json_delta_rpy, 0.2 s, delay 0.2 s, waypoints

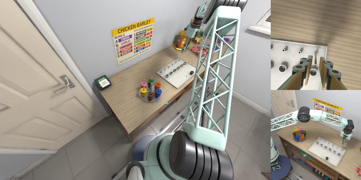R 992 -423 150, 0 0 -100, 57 -82 0, 22. Base. Camera 53 205 735, 58 -4 -81, -7 -100 0

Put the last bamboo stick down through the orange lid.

{"arm": {"position": {"x": -0.5, "y": 0.0, "z": 0.4}, "rotation": {"roll": 0.0, "pitch": -0.2, "yaw": -0.2}, "grip": 0.00}, "base": {"forward": 0.0, "left": 0.2, "turn_left": 0.0}}
